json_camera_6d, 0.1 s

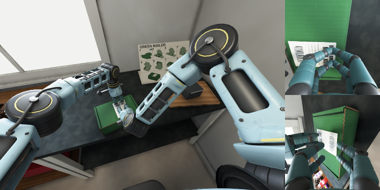R -97 105 589, -34 1 94, 33 94 11, 28, tips 19 -26 131, 19 18 131, -19 18 132, -19 -27 131. L -150 39 674, 0 68 73, -47 -65 60, 0, tips 18 4 129, 19 -5 130, -19 -4 130, -19 5 129. Base. Head -15 47. Camera 613, 0 -68 -73
{"right": {"position": [-0.097, 0.105, 0.589], "rotation": [0.880, -0.347, 0.324, 0.329, 0.938, 0.112], "gripper": 0.028, "thumb": [0.019, -0.026, 0.131], "index": [0.019, 0.018, 0.131], "middle": [-0.019, 0.018, 0.132], "ring": [-0.019, -0.027, 0.131]}, "left": {"position": [-0.150, 0.039, 0.674], "rotation": [-0.881, 0.350, -0.318, -0.473, -0.646, 0.600], "gripper": 0.000, "thumb": [0.018, 0.004, 0.129], "index": [0.019, -0.005, 0.130], "middle": [-0.019, -0.004, 0.130], "ring": [-0.019, 0.005, 0.129]}, "base": [0.000, 0.000, 0.000], "head": [-0.261, 0.820]}

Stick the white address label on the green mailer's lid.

{"right": {"position": [-0.098, 0.105, 0.591], "rotation": [0.880, -0.346, 0.326, 0.328, 0.938, 0.111], "gripper": 0.028, "thumb": [0.019, -0.026, 0.131], "index": [0.019, 0.018, 0.131], "middle": [-0.019, 0.018, 0.131], "ring": [-0.019, -0.027, 0.130]}, "left": {"position": [-0.152, 0.046, 0.681], "rotation": [-0.881, 0.346, -0.323, -0.473, -0.643, 0.602], "gripper": 0.000, "thumb": [0.018, -0.018, 0.115], "index": [0.019, 0.028, 0.106], "middle": [-0.019, 0.029, 0.105], "ring": [-0.019, -0.028, 0.105]}, "base": [0.000, 0.000, 0.000], "head": [-0.260, 0.820]}
